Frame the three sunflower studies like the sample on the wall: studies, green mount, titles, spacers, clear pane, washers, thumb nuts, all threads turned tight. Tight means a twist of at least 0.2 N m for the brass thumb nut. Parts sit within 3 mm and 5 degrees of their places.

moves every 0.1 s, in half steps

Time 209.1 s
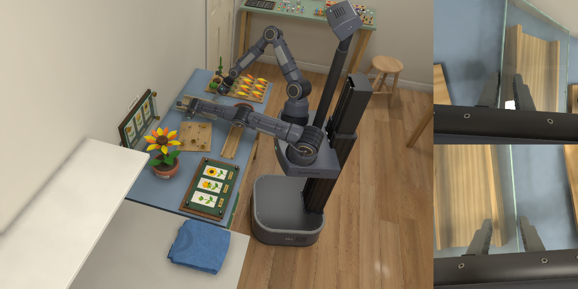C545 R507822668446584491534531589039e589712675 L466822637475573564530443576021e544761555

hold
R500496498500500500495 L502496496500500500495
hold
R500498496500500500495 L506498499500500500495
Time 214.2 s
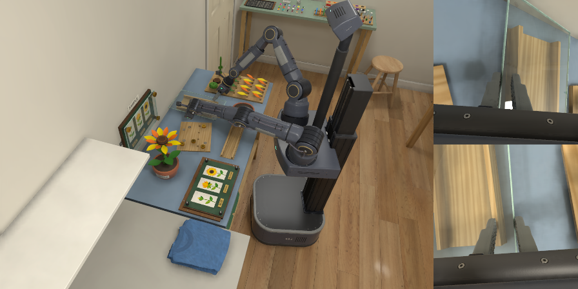C545 R508822668447584492535531588027e589712674 L466822637474573564530443577015e543761555

hold
hold
hold
hold
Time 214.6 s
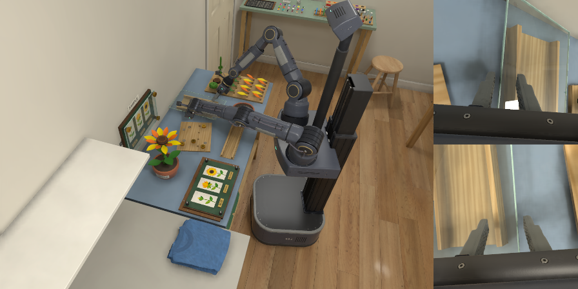C545 R507822668447584491534531589050e589712674 L466822637474573564529443577032e544761555

hold
R506492499 L505492493
R514478500 L508482483
R522466501 L511470473
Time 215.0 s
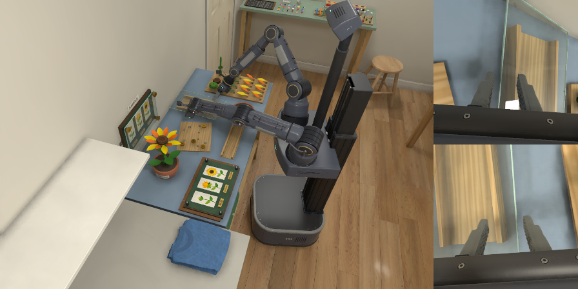C545 R509819668447584491534531589050e590711674 L467820635474573564530443577032e543757553

R524462503 L516466470
R520470502 L513472475
R512484501 L508486485
R504494499
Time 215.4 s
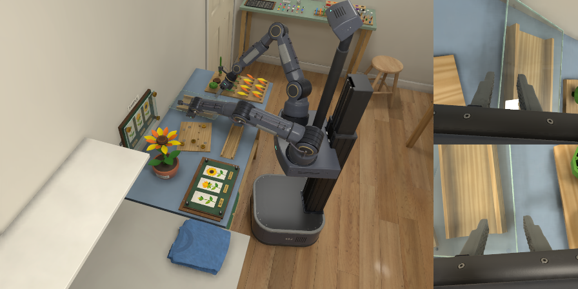C545 R512815669447584491534531589050e596707673 L469816631474573564529443577032e541746547

hold
hold
R514500498489500505495 L510498497500502500503
R526502501479502509500 L515498496
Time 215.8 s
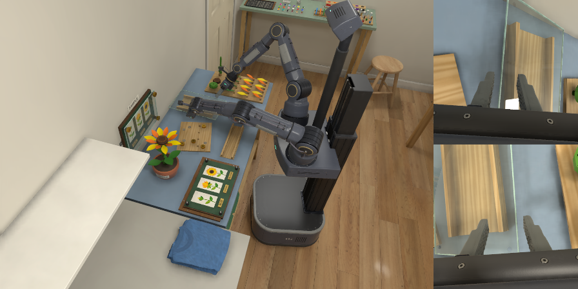C545 R514815668445583487534536587050e598708675 L470816631475573564530443577032e541746547

R532502506476502511500e572554569 L513496496
R526500503479502509500
R516498500485500506500
R506498499494500503495
